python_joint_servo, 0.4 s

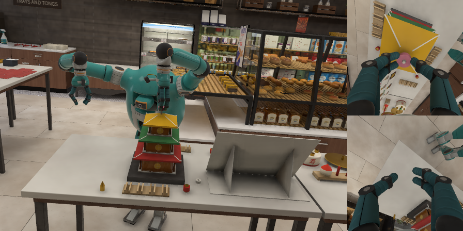R joints 111 76 -62 106 107 -103 -90, 472 -232 213, 0 0 -100, -85 53 0, 31, tips 0 -24 145, 12 23 146, -12 24 146. L joints 138 62 -93 58 -69 106 -119, 593 279 314, 1 3 -100, -82 -57 -2, 22, tips 0 19 145, 12 -19 147, -12 -21 146. Torso joints 410. Base. Camera 1713 694 678, -90 -29 -32, -33 94 8
right.servo_j([1.944, 1.327, -1.081, 1.843, 1.861, -1.800, -1.572])
right.gripper.move(0.031)
right.move_thumb(0.000, -0.024, 0.145)
right.move_index(0.012, 0.023, 0.146)
right.move_middle(-0.012, 0.024, 0.146)
left.servo_j([2.401, 1.077, -1.618, 1.010, -1.198, 1.853, -2.082])
left.gripper.move(0.022)
left.move_thumb(0.000, 0.019, 0.145)
left.move_index(0.012, -0.019, 0.147)
left.move_middle(-0.012, -0.021, 0.146)
torso.move(0.410)
base.move(0.000, 0.000, 0.000)

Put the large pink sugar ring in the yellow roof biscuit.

right.move_thumb(0.000, -0.025, 0.145)
right.move_index(0.012, 0.024, 0.146)
left.servo_j([2.367, 1.104, -1.614, 1.080, -1.201, 1.808, -2.050])
left.gripper.move(0.008)
left.move_thumb(0.000, 0.012, 0.143)
left.move_index(0.012, -0.013, 0.145)
left.move_middle(-0.012, -0.014, 0.145)
